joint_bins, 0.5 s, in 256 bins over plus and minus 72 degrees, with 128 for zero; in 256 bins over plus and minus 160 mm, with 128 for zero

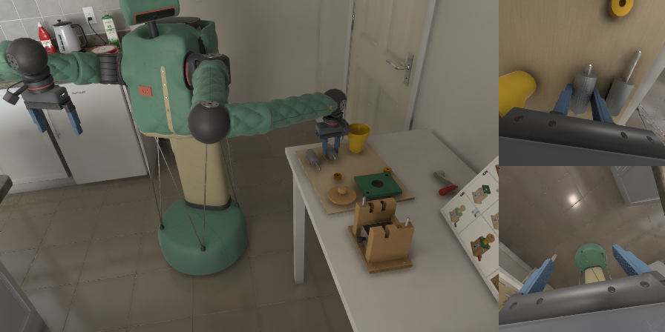R joints 113 29 -87 103 -68 98 -104, 684 2 361, 0 0 -100, 0 -100 0, 110. L joints 98 15 98 130 91 78 60, 216 733 44, -1 0 -100, 41 -91 0, 33. Torso joints 600. Base. Camera 1396 777 824, -77 -25 -58, -25 97 -8

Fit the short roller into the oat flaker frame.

128 128 128 128 128 128 128 255 134 120 115 115 113 136 148 47 128 128 128 128
